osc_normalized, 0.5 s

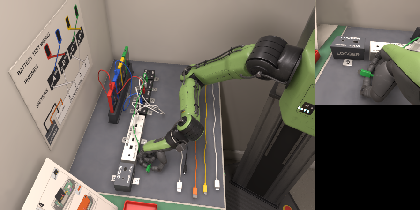R 394 -374 -4, 46 9 -88, 20 -98 0, 5, tips 18 32 106, 18 61 108, 6 43 75, -10 41 66. Base. Camera 767 -91 824, -57 -38 -73, -56 83 0

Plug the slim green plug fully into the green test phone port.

[0.000, 0.000, 0.000, 0.000, 0.000, 0.000, 1.00, 0.000, 0.032, 0.000, 0.002, -0.023, -0.001, 0.000, 0.000, 0.000, 0.000, 0.000, 0.000, 0.000, 0.000, 0.000]
